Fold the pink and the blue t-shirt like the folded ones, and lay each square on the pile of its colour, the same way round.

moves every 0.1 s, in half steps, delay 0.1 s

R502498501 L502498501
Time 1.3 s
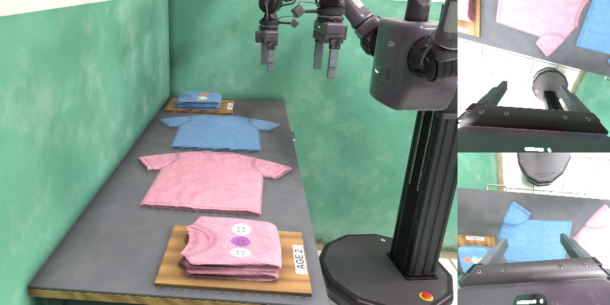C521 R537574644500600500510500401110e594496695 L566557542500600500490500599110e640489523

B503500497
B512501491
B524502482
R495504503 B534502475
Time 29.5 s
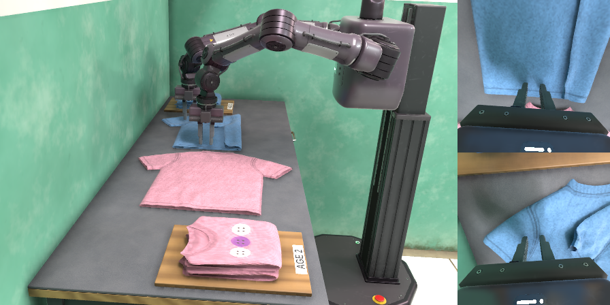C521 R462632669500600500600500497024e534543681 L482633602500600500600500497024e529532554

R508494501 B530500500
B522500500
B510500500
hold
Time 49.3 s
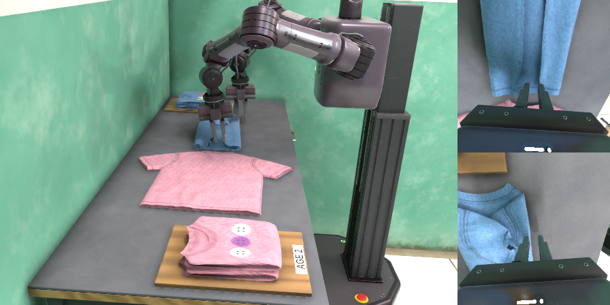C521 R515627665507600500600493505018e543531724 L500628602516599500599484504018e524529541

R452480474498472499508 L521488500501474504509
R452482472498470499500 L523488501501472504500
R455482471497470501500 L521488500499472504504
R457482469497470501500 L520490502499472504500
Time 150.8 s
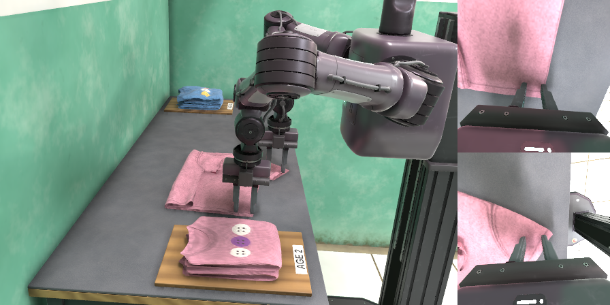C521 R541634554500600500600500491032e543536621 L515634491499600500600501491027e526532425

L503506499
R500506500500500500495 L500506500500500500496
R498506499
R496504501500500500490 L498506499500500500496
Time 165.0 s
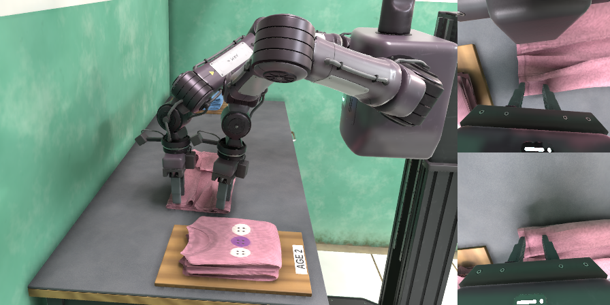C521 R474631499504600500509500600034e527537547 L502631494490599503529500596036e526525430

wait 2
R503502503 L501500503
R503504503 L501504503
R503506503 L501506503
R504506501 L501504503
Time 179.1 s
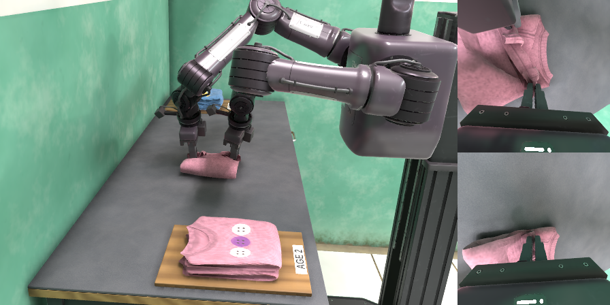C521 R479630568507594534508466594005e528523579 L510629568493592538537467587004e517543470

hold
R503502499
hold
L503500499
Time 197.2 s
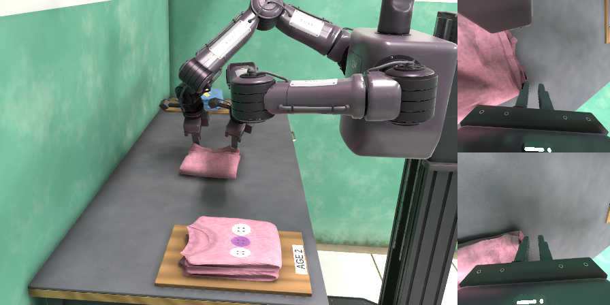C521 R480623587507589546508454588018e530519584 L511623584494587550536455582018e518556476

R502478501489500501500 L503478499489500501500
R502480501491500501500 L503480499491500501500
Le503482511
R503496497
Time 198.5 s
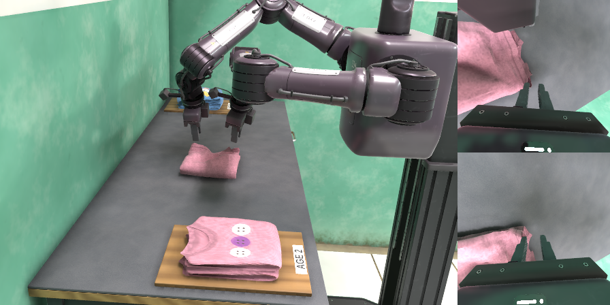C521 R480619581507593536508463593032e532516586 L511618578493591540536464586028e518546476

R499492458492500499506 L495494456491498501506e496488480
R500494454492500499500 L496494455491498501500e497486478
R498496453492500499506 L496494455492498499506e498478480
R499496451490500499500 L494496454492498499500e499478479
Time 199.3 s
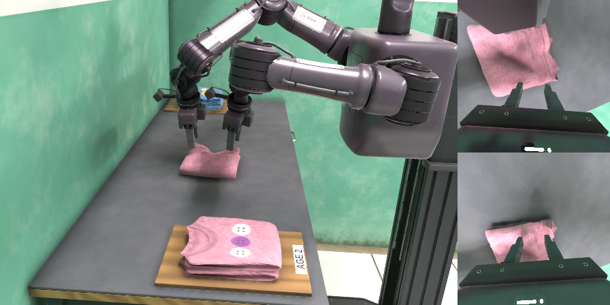C521 R479617562509597524508475596044e531517581 L508617560492596528534476591045e517540467

R500506441492502499500 L493506443492500499500e500482466
R499508445492500499500 L494508448494498500500e502482469
R499510451494500500500 L494510452493498502500e502488475
R500510462494500500500 L497510463494500500500
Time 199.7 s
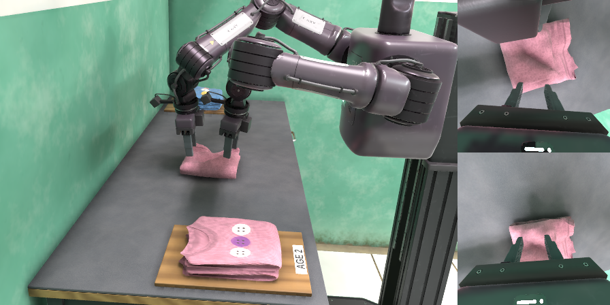C521 R478619549509598518509482598044e529520575 L506619546492597522533482593045e517536458

R500510473 L498510472494500500500
R502512482497500501500 L500512479
R501514484 L501514484
R502514488 L502516488
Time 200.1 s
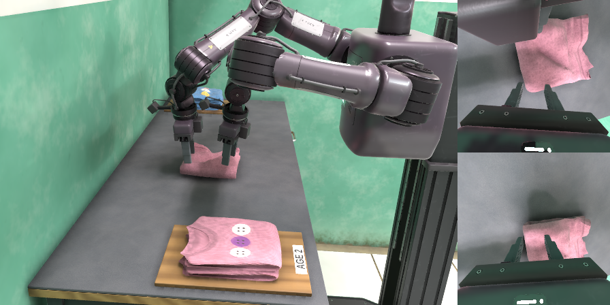C521 R477622543508599515509484598044e527523573 L505622540491598519533485593045e517537455

R501514492 L501514492
L501508496
hold
R504498501
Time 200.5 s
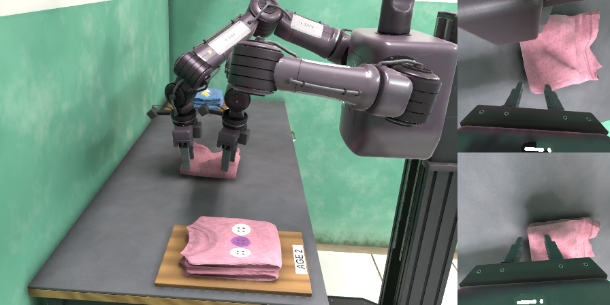C521 R477624541508599515509484598044e527524572 L505624539491598519533485593045e516538455

hold
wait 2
L502498501
R501500503 L501498503
hold
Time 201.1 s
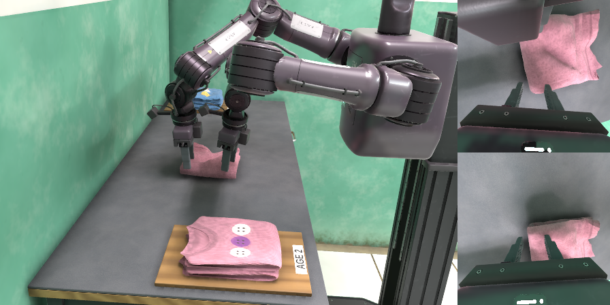C521 R477624541508599515509484598044e527524572 L505624539491598519533485593045e516538455

hold
hold
R504502501 L503504503
R505508504 L504510506
R504514506 L502516507
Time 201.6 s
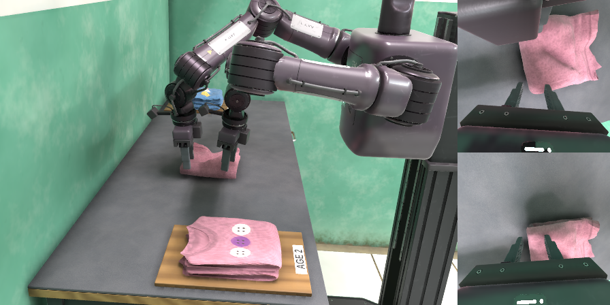C521 R477625542508599515509484598044e527525573 L505625540491598519533485593045e516539456

R504516508 L502516507
R503514505 L503516503
R503514503 L502516501
R502514501 L502514501
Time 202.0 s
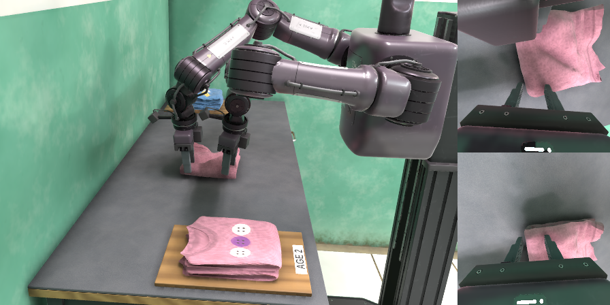C521 R477629543508599515509484598044e526527574 L505629541491598519533485593045e516542457

R503514499 L502512501
R503508499
L503502499
hold
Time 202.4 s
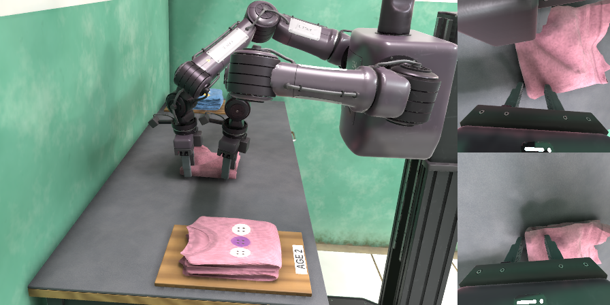C521 R477631543508599515509484598044e526528573 L505631541491598519533485593045e516543458

hold
hold
R502500501 L500500500
R504504501 L500504500
R504506501 L502506501
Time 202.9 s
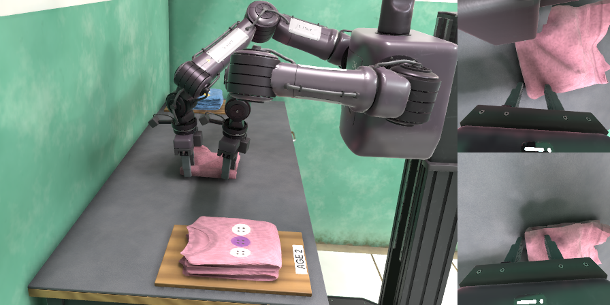C521 R477631543508599515509484598044e526528573 L505631541491598519533485593045e516543457

R502504501 L502506501
R502504501 L502504501
R504506501 L502504501
R504506501
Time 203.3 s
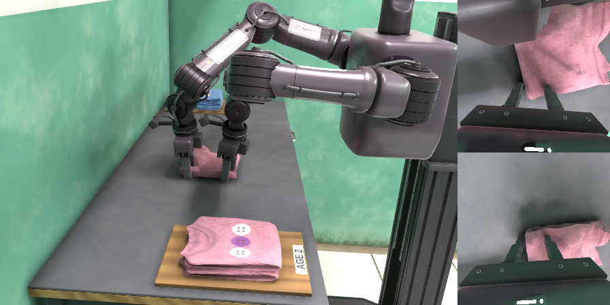C521 R477633543508599515509484598044e525529574 L505633541491598519533485593045e516544458

R504506501
L502502501
hold
hold
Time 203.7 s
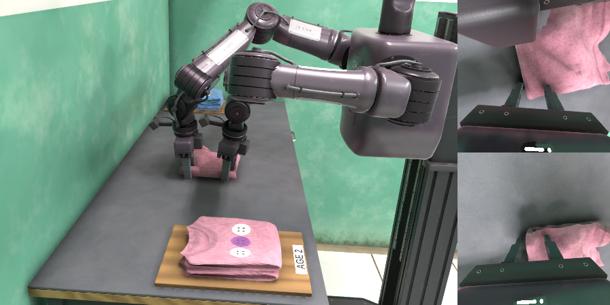C521 R478633543508599515509484598044e525529574 L505633541491598519533485593045e516544458

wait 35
L502504501
hold
L502504501
hold
hold
R504504501501500498495 L502506501500500500494
hold
R504506501
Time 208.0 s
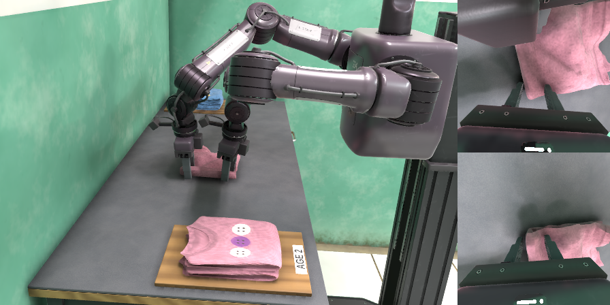C521 R478633543508599515509484598044e525529573 L505633541491598519533485593045e516544458

hold
R503506499498500499493 L501504498498498499494
R503504497500500500500 L499506496500500500500
R502504492503500499494 L501506492502500501493
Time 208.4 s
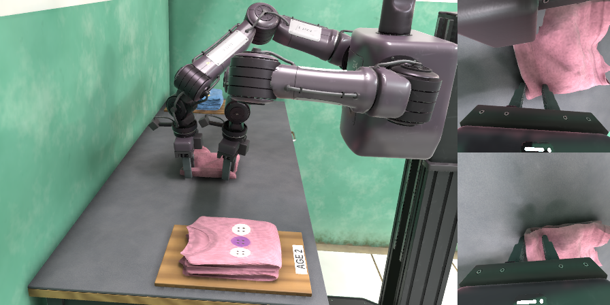C521 R478633544508598515509484598033e525529573 L505633542492598519532484593034e516544458

R501506490504500499500 L500506487502500501500
R502506488503500499493 L499508485502500501493
R502506488503498499500 L500506487503500499500
R502506488503498499493 L500508487503500499493
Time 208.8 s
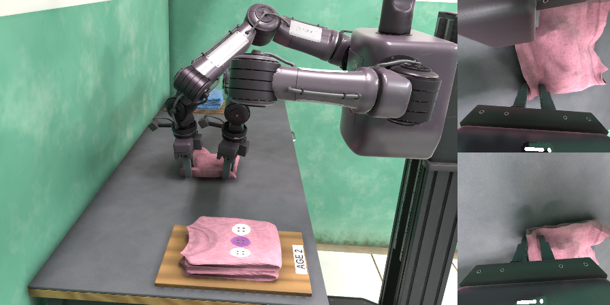C521 R477633543509598519509480598023e525530569 L505633541492597523533481593023e516545454

R502506486502500501500 L500508485502500501500
R502508488502500501491 L500508485502500501491
R502508488501498498491 L500508485500500500491
R502508488501498498494 L500510487500500500494
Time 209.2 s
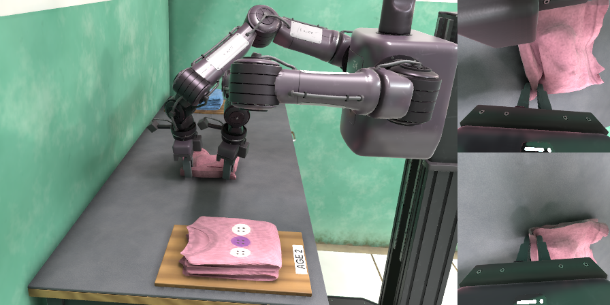C521 R477633541509597522509477597012e525531566 L505633540492596526533478592013e516546451

R502508488500500500494 L500510487500500500494
R504508489500500500494 L500510487500500500495
R503506490 L501510490498500499495
hold
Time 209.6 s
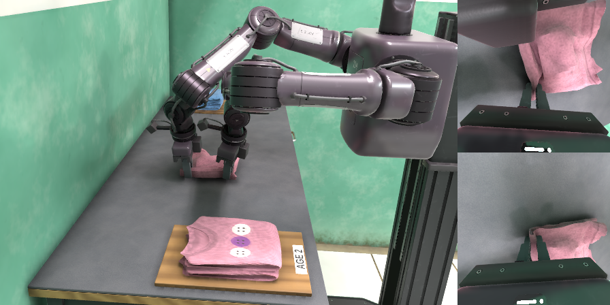C521 R477633540509597524509475596010e525531563 L505633539492595529533475591008e516546448

R502508492498498499495 L501510490
R502508492498498499495
R502508492496498499495
hold
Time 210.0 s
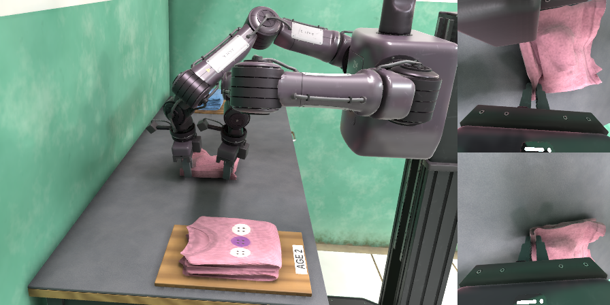C521 R477633540509597525509475596009e525531563 L505633538492595529532475591008e516546448

hold
hold
R502508492498500499500
hold
hold
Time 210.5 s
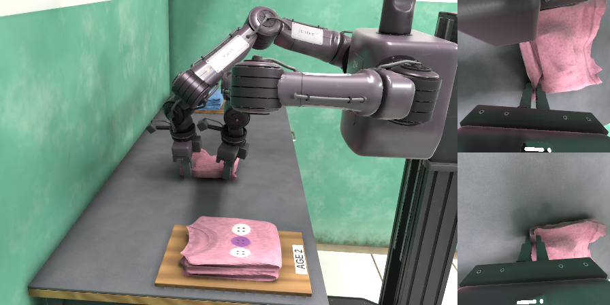C521 R477633540509597524509475596009e525532563 L505633538492596528532475591008e516546448

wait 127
R504498501496496499500 L502500501496498501500
R504486508496492499500 L502490507
R504478514 L502480513
R503472516498500499500 L503472516499502504500
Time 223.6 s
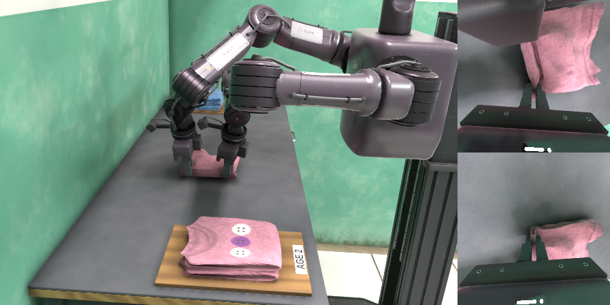C521 R477631541509597523506476597008e526529566 L505631539492596527531477592007e516545450

R505468518498502499500 L505468518499504504500
R507466519498502499500 L505466518497504503500
R504464520498502499500 L503464518497504503500
R503464518496502499500 L503462516499504504500
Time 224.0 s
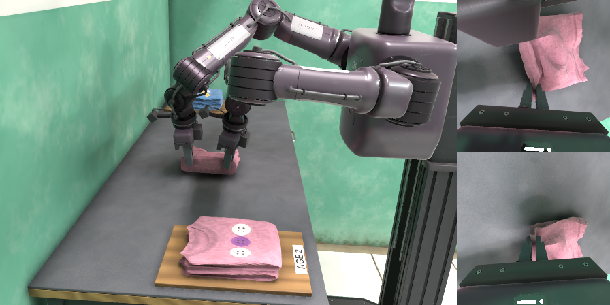C521 R478624545510597522507478597008e527524571 L505624543490596525534479592007e516541454

R501462515 L502462513499504502500e503474516
R502458513498502499500 L503460509497506501500
R503454511496504501500 L503456509495506503500
R503454511496504501500 L501452509495508503500
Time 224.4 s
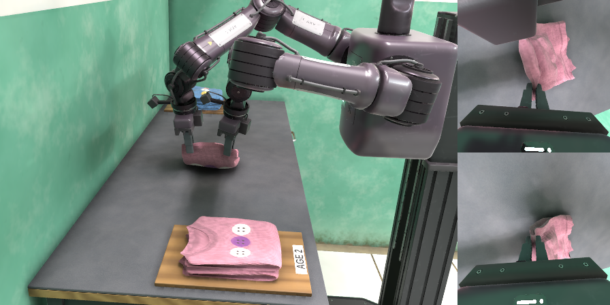C521 R478615549511598519508480598008e530518575 L505615546489596524538482591007e517534458

R502450513494506500500 L500450506495508503500
R501446511494508500500 L501448504495510503500
R499446510493508502500 L499446502493512502500e515452518
R499448508491508501500 L498448499491512503500e520440521
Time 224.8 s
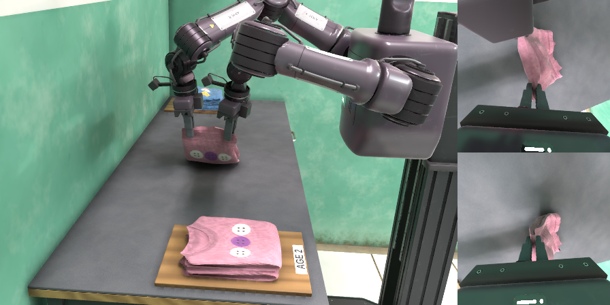C521 R477604551511598514513485598008e533513580 L505604548489597521544486589007e519526461

R499452508489512501500e516476509 L496450499491512503500e520450521
R496456507491514503500e517474506 L495454496491512501500e522454517
R495458503491516503500e514484509 L493458489489514503500e526450517
R494458500489518503500 L488458484488514505500e530448518
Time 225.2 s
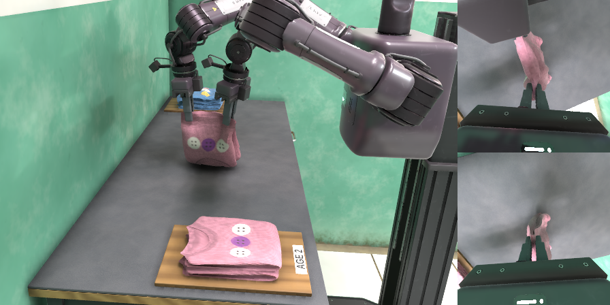C521 R477594553510599506521492597007e536508582 L503595548489598516551492585007e523517464

R490460499486520504500 L484460478486514504500e534448519
R490464499486524506500 L481462475486516504500e536450518
R489466496486526506500 L479466474486518506500e536456518
R487468496485528508500 L478468472485518508500e530466518
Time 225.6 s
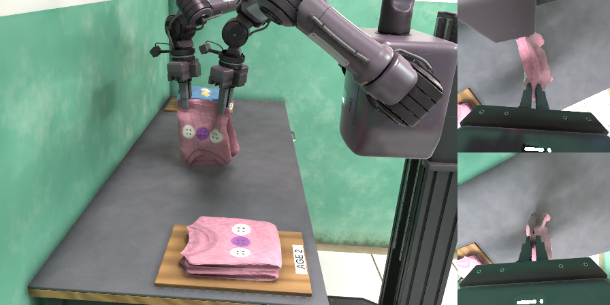C521 R474585553507600493538504592007e539506590 L499585543487599506562504578007e533503469

R485470493487528508500 L474470469485518508500e525476514
R486474491487528508500 L472474470486518510500e525476512
R485478489486528510500 L470478469488516511500e522478509
R485480489487528513500 L469480467488516511500
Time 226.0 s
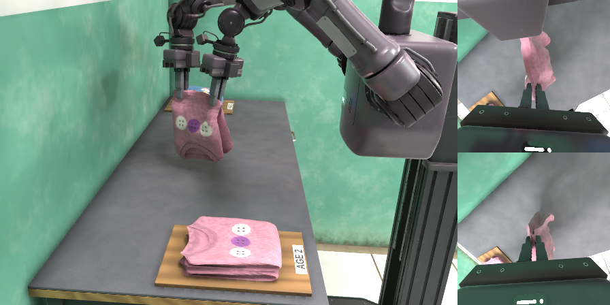C521 R471579552499599483554515583007e541507596 L493580537481598498571515569007e538498470

R481482488489528513500 L465480466487518513500
R478484484489530513500 L461482464489518513500
R478484483491530514500 L457484463491518514500
R477484480493530515500 L455486462493520517500
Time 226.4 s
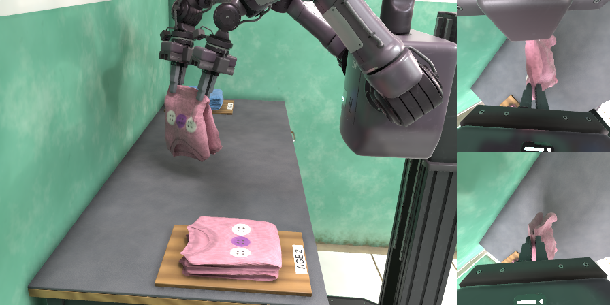C521 R465575549483596476571529565007e543510604 L484575529471595492578528556007e541494469

R479486481493530515500 L457486465493520517500
R481488481493530517500 L459486466493520515500
R482488484493528517500 L460488468495520515500e506494481
R483490482495528515500 L461490471494522517500
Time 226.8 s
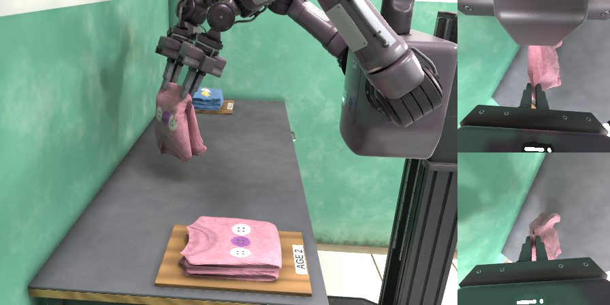C521 R460572545467591476579541545007e544512607 L473572522459591493582540542007e543492464

R485492482495528515500 L462490473494524517500
R487490483495526515500 L464492474495524515500
R488492486495524515500 L466492476496522513500
R488494486497524516500 L467492479496522513500
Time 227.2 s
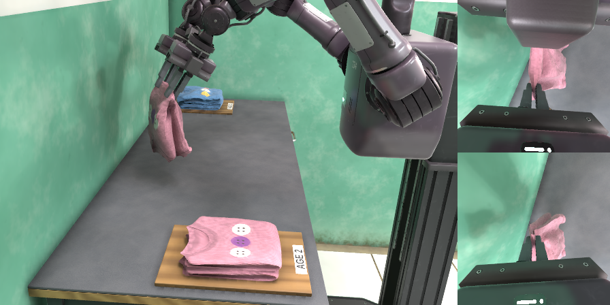C521 R456571542452586481581551527007e543513607 L465571516448585498582551525007e543492458

R490494486498524514500e492492480 L469492479497522516500
R492494485498522514500 L471492480499522516500e486514458
R492492485500522515500 L473492481500520515500e484518457
R492494487500522513500 L474496483498520512500e490516465
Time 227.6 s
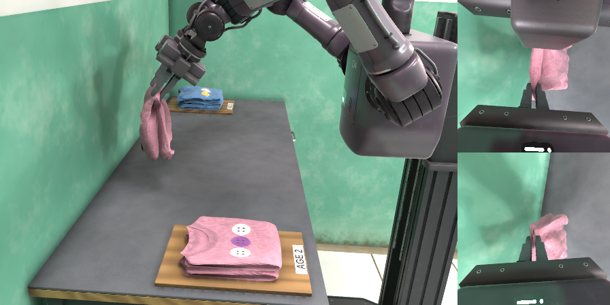C521 R454570539442580488579560513007e542511604 L458569513440580505579560512007e543492451

R493496489500520513500 L473496485498520512500e488518465
R493496489500518513500 L476496488500518513500e484524459
R495496490500518513500 L478496489500516513500e487524462
R497498491501516511500 L481496488501514511500e490524467
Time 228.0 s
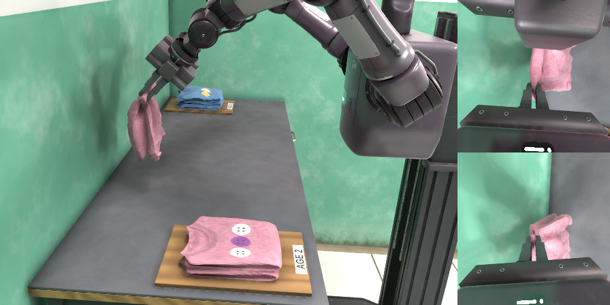C521 R451569536432573499573568500007e540510597 L451569509433573514574568499007e540497440

R500498494500510506500 L490496493500510506500e492516480
hold
hold
hold
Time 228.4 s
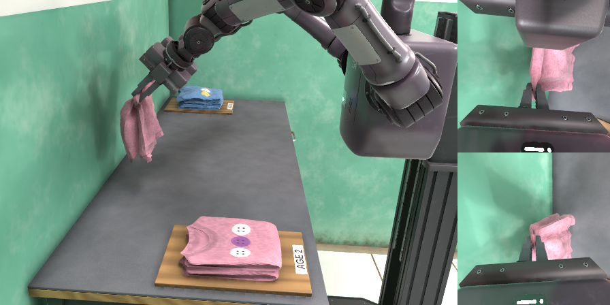C521 R451569535429571503571571496007e539509595 L449569508432570519571570495007e540499437

hold
hold
B499501500
B497508500
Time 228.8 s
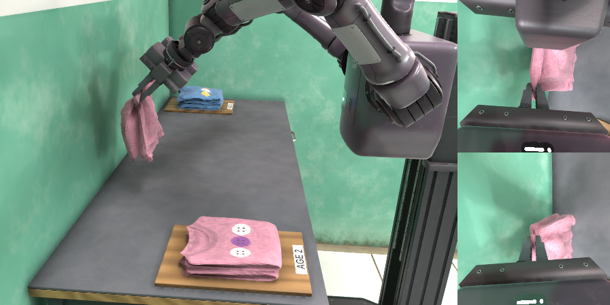C521 R451569535429571503571571496007e539510595 L449569508432570518571570495007e540499437

B494518501
B490528501
B487537501
B484546501
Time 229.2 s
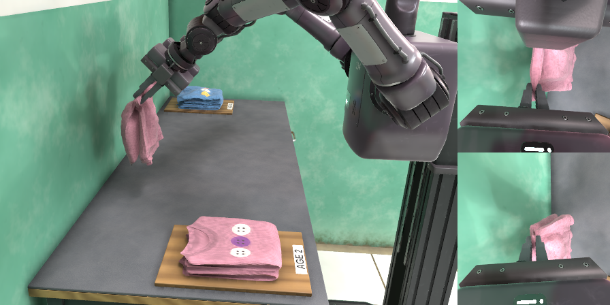C521 R453569529429571503571571495007e541509588 L451569502432571518571570495007e542499430

L503498497 B481552501
B480556501
R502498501 B479559501
B478561501
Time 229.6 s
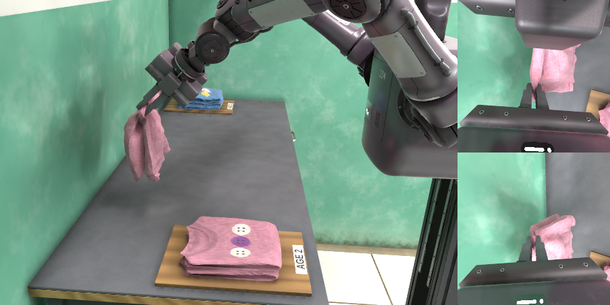C521 R461569501429571503571571496007e549509557 L459568474431570518571570495007e551499399

B478560501
B479558502
B481554502
B483548501
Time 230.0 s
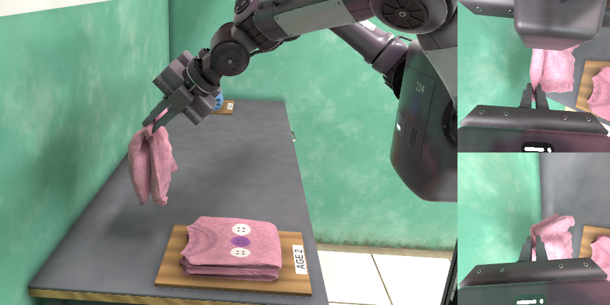C521 R468569476429571503571571496007e555510537 L466569449431570518571570496007e557499379

B485541500
B488532501
B492523501
B496513500
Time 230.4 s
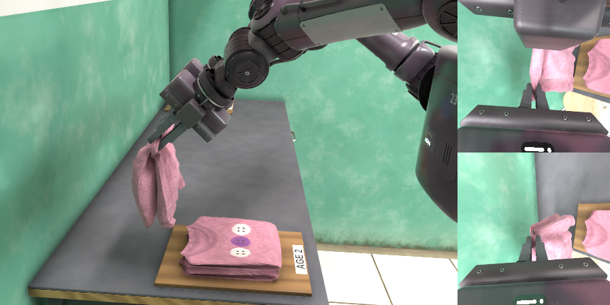C521 R474569454429571503571571497007e561510515 L472569427431570518571570496007e564499357

hold
hold
hold
hold
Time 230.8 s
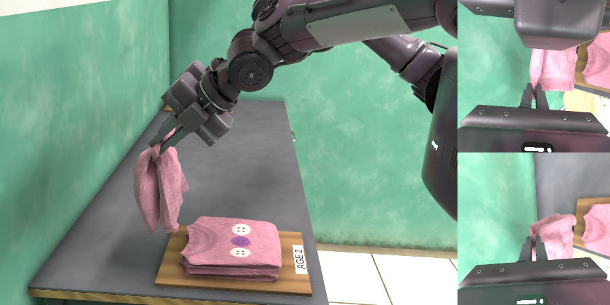C521 R474569454429571502571571496007e562510514 L472569427431571518571570496007e564499356

hold
hold
hold
hold
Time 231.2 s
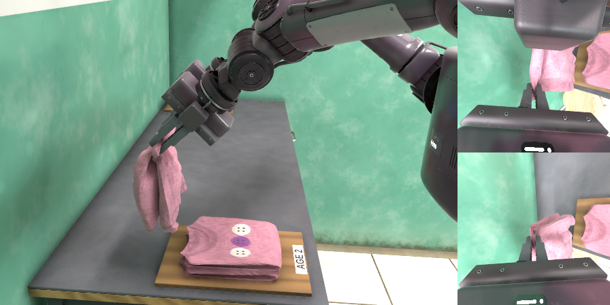C521 R474569453429571502571571497007e562509514 L473569426431570518571570496007e564499356

hold
hold
hold
hold
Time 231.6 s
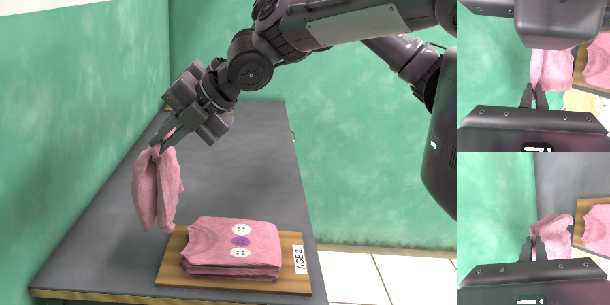C521 R474569453429571502571571497007e562510514 L473569426431570518571570496007e564499356

hold
hold
hold
hold
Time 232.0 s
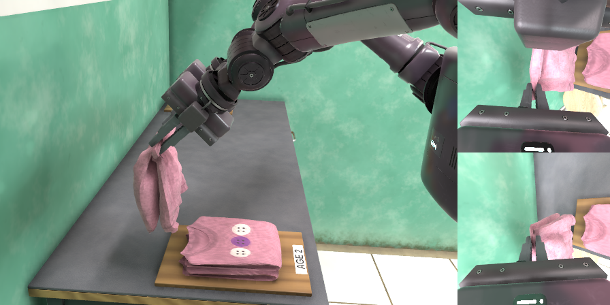C521 R474569453429571502571571497007e562510514 L473569426431570518571570496007e564499356

hold
hold
hold
hold
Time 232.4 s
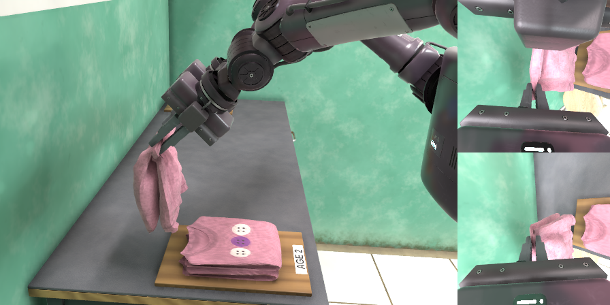C521 R474569453429571502571571497007e562510514 L473569426431570518571570496007e564499356

hold
hold
hold
hold
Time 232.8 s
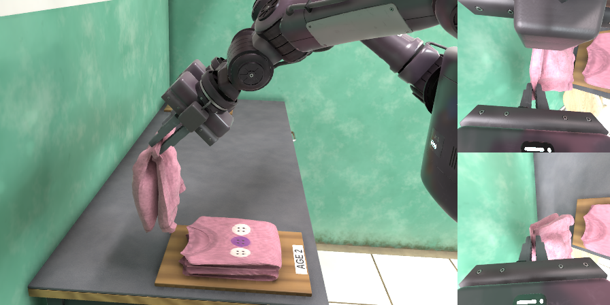C521 R474569453429571502571571497007e562510514 L473569426431570518571570496007e564499356

hold
R501504503501502504500 L501504503503502505500
R500508506501504509500 L498510506503502511500e487520489
R497512510501502511500 L498512508502502513500e482524490
